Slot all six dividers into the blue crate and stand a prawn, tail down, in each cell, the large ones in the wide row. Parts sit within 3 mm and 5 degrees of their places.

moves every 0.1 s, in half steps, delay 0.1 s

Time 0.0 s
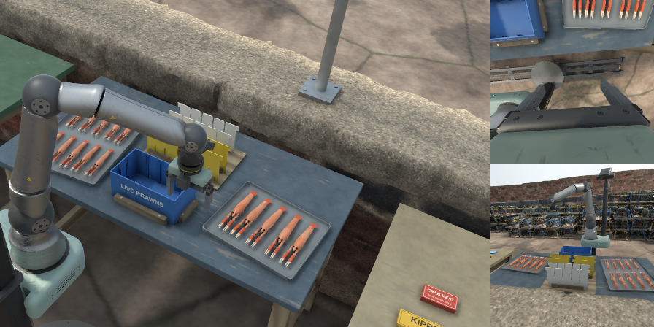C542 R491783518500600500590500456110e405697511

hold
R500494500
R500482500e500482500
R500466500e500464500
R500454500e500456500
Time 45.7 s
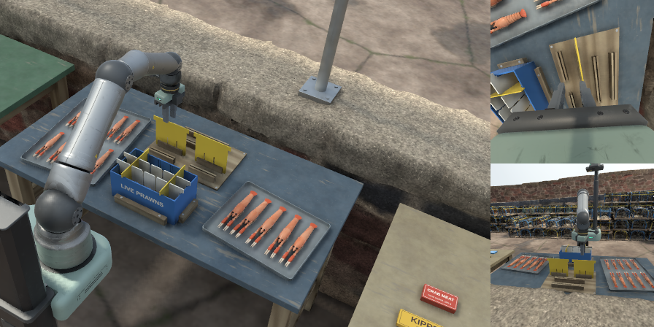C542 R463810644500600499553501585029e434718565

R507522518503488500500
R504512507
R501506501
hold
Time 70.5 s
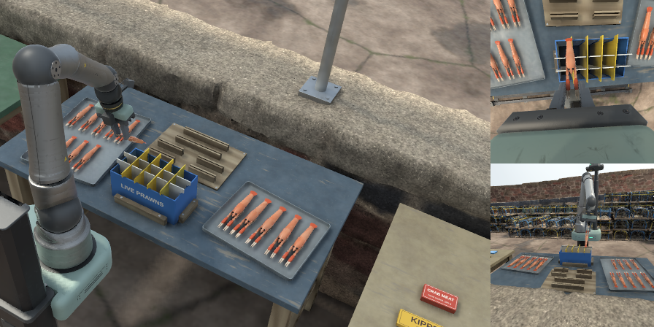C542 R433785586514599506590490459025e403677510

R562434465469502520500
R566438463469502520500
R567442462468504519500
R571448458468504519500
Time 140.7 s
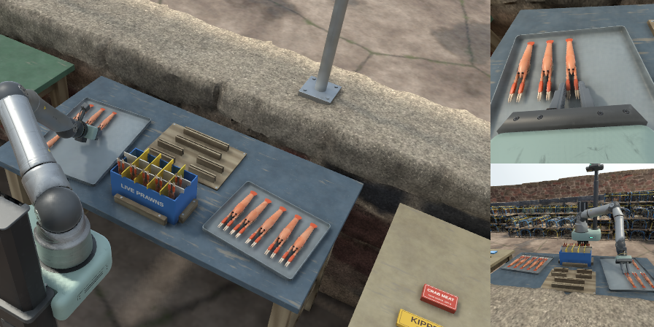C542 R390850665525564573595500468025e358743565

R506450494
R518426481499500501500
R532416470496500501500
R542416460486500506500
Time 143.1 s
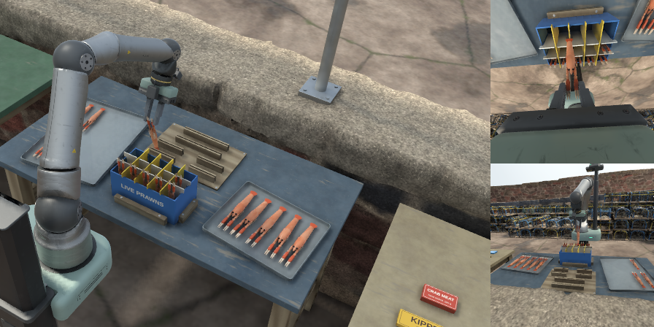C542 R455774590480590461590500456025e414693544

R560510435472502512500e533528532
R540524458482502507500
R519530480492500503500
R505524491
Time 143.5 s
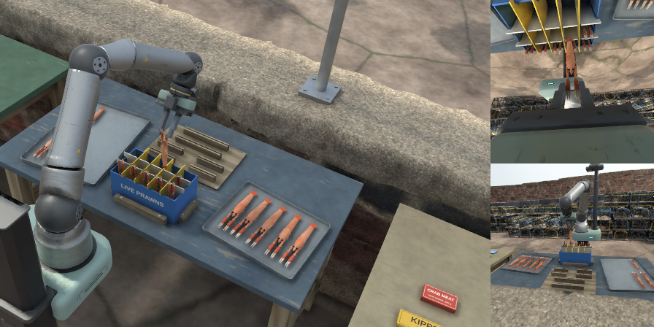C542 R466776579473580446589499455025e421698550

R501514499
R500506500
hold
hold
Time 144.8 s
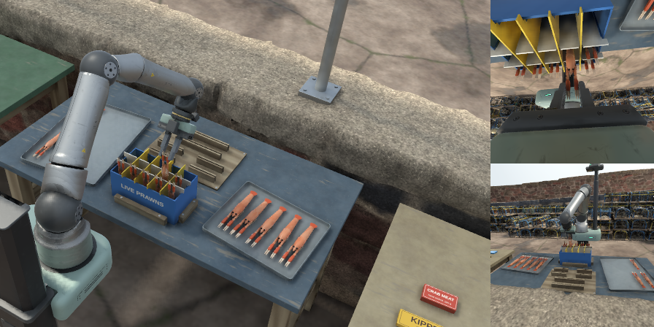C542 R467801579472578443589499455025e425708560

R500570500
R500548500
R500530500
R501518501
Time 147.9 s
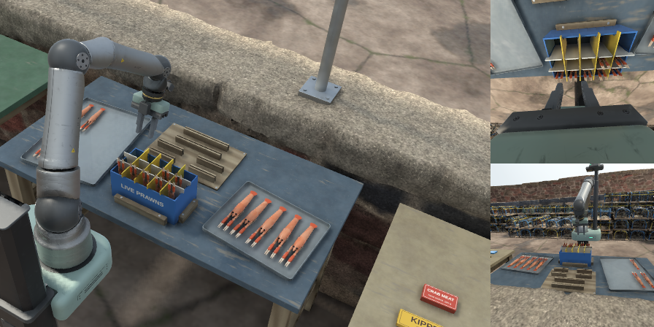C542 R445790595485597479590505457036e411691543

R403524537538498492500
R404528536538498492500
R406530534538498492500e468484461
R407532533538498492500
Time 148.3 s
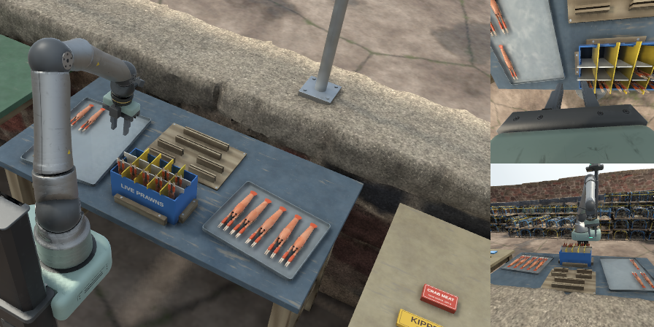C542 R424795603491599507591512460036e404685531

R407534533538498492500
R410536533538496492500
R410538533538496492500
R411540531538496489500
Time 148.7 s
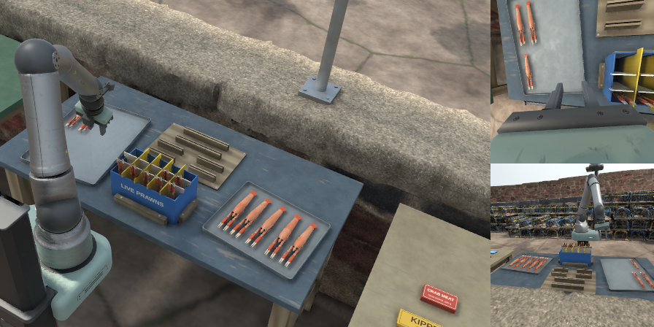C542 R403803610496594535593517466036e398683527

R411542529538496489500
R410544530537494488500
R411544529537496488500
R409544529537496488500
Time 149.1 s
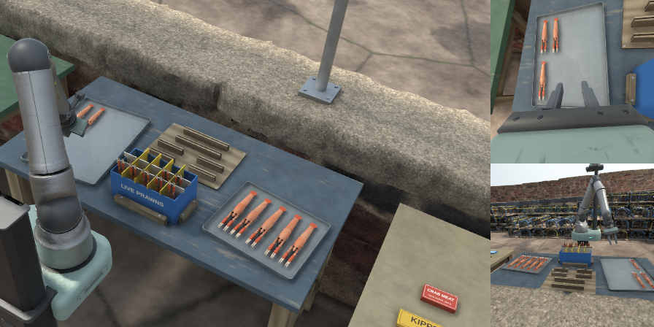C542 R384812617502580559595517474036e391687533

R411546529535496487500
R411552526525502485500
R413558521514508486500e397574526
R417562520505514483500e394580512
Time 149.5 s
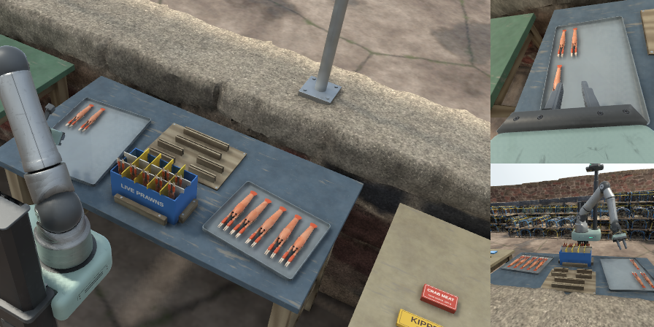C542 R364823622510565575597512477036e373700543

R423564517497520483500e398582502
R432558510496516487500
R451548508496510493500
R475532506
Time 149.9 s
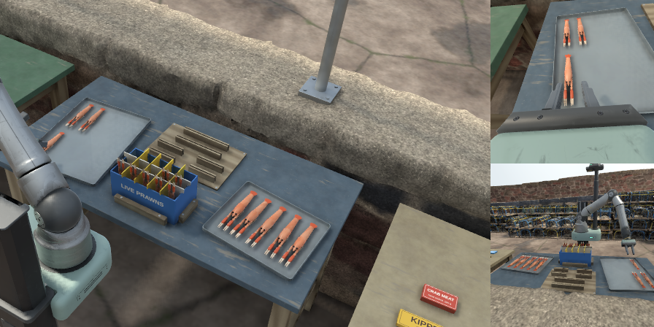C542 R348837625526564572594501466036e352717544

R489516503
R497506500
hold
hold
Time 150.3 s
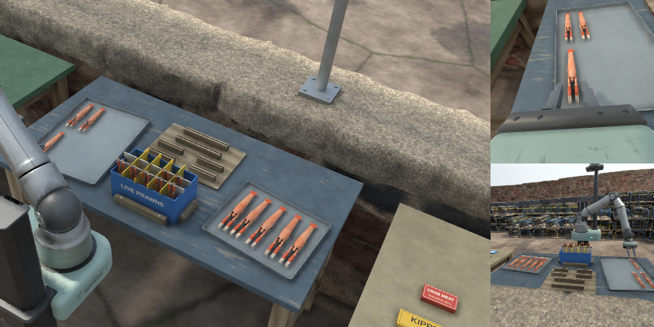C542 R346840626527565571594500465036e349722546

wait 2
R501516501501500499500
R500532500
R500542500
R500538500
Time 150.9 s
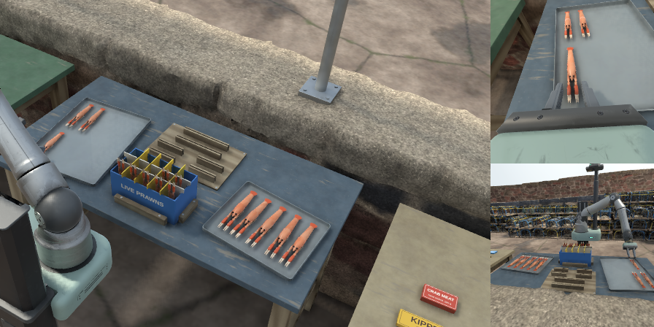C542 R346843626527564572594500465036e348725547

R500528500
R499516499
hold
hold
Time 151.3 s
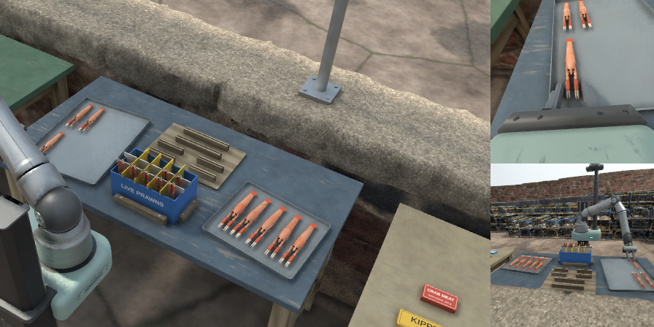C542 R346850626527564572594500465036e346730549

R500500500500500500495
hold
R501500501500500500495
hold
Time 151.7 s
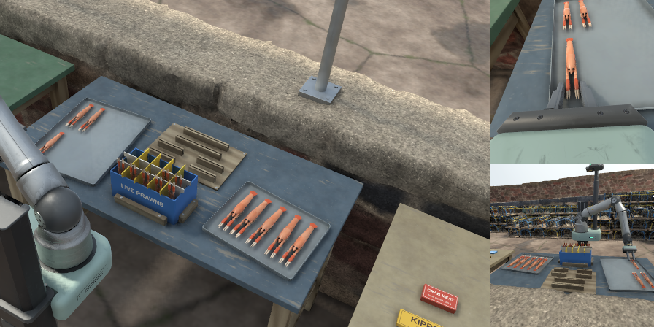C542 R346850626527564572594500465031e346730549

R500500500500500500495
hold
hold
R500500500500500500505
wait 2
R501474501
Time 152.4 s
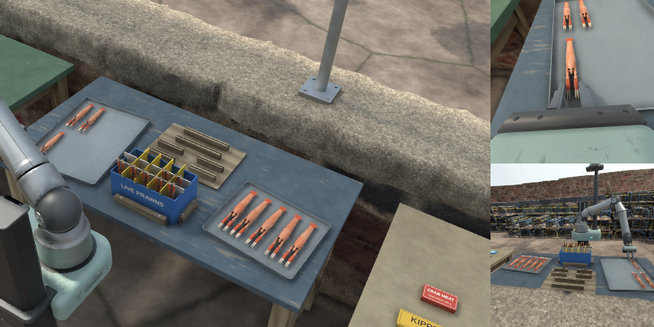C542 R346850626527564572594500465025e346730549

R506446500500496503500
R517422494502490510500
R527412492502484516500
R534418488496482521500
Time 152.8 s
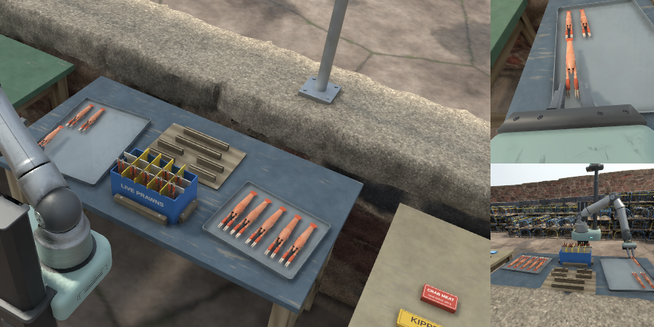C542 R347840626522564573595503468025e351720546

R539432485489482526500
R541440484485482527500
R545444482482484527500
R553442479478490526500
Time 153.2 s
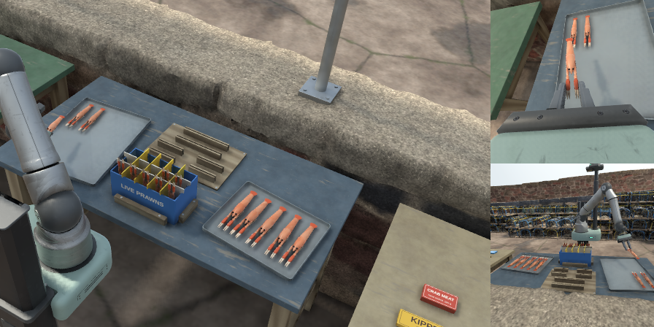C542 R355823622500571570596519481025e372701544

R563440475474494525500
R572440472469498520500
R577440472466502515500
R579442470465504511500
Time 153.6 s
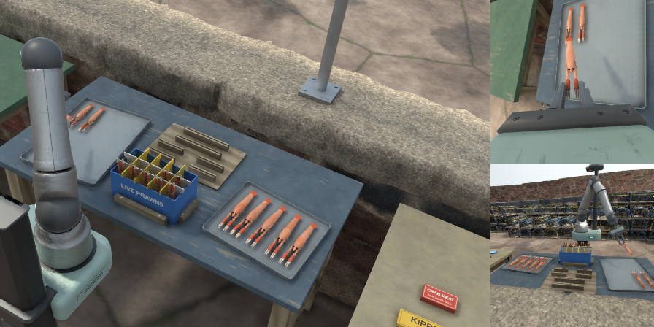C542 R369810617483582555593533480025e399688537

R583446469463504509500
R584450470463504506500
R584452470462504505500
R583454469462504502500
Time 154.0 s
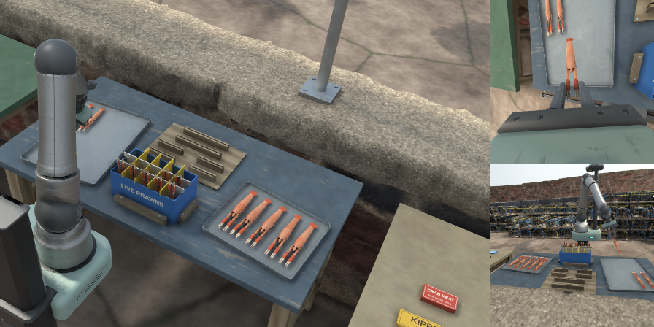C542 R387798610479592532590532469025e409682526

R584456470463502501500
R583458469462502499500
R586460469462502499500
R586464469462500499500
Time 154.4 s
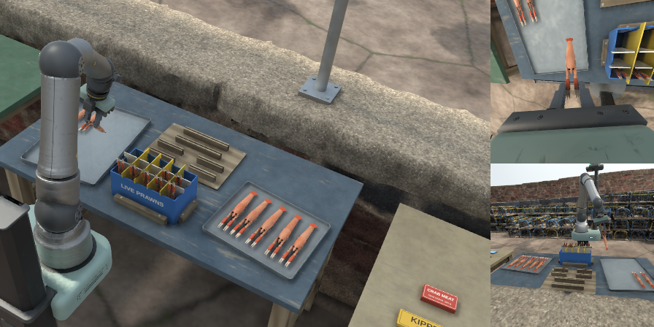C542 R406788602479598506589522459025e413681524

R586464469462498502500
R589466469462498502500
R590468467462498502500
R591472466463498504500
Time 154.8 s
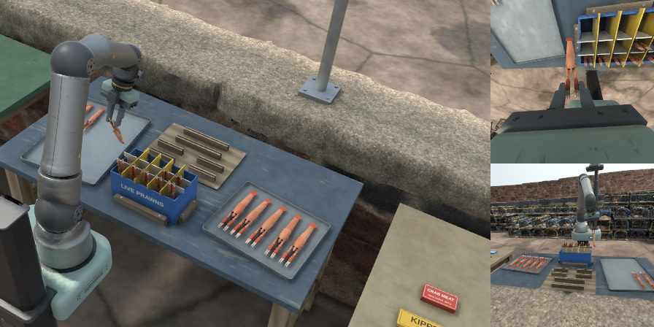C542 R425780595478595478589510455025e418684529

R594476466463498506500
R593486467468498508500
R587498470472498506500
R560512478482498505500
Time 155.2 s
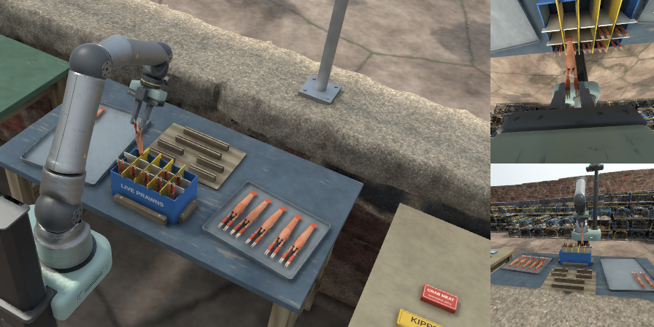C542 R446775587475585453589501455025e427690538

R534520488
R514518494497500500500
R504512499
hold
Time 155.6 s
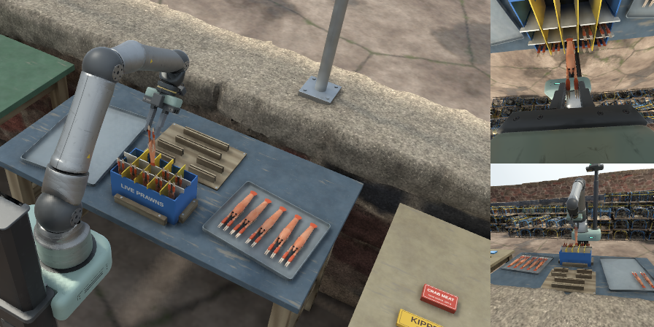C542 R455778584473580446589499455025e432694543

hold
hold
hold
hold
R500524500
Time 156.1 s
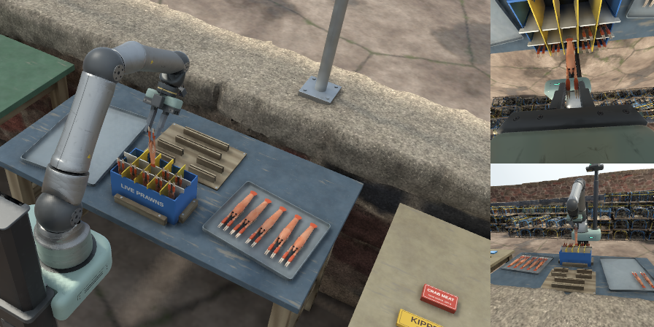C542 R455779584473579446589499455025e432695543

R503548500
R503570503499500501500
R501582501496498501500
R501592501496498501500
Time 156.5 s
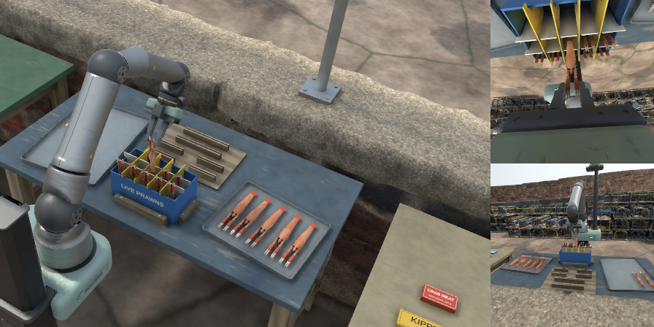C542 R455791584473579445589499455025e434698547

R501592504
R501584501
R500572500
R500550500
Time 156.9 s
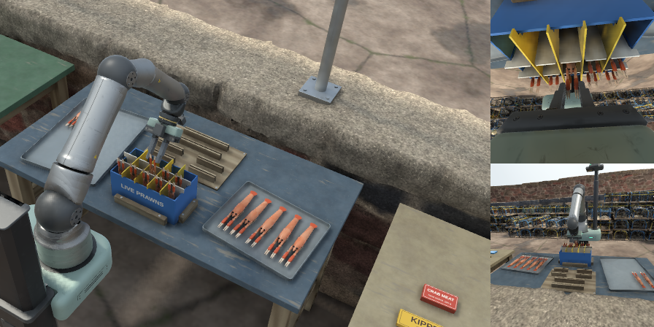C542 R456810584473578443590499456025e437707555

R500530500
R500516500
R500508500
hold
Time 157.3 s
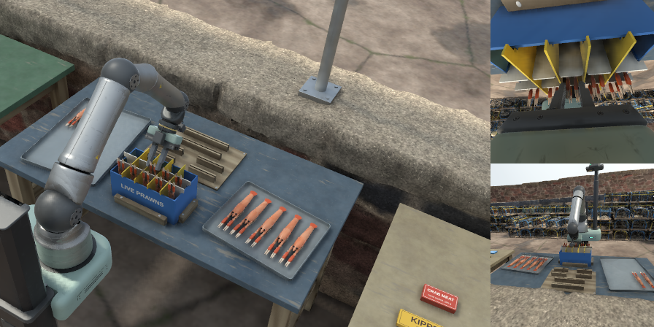C542 R456816584473578443590499456025e439711558

R500502500
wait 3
R500502500500500500511
hold
hold
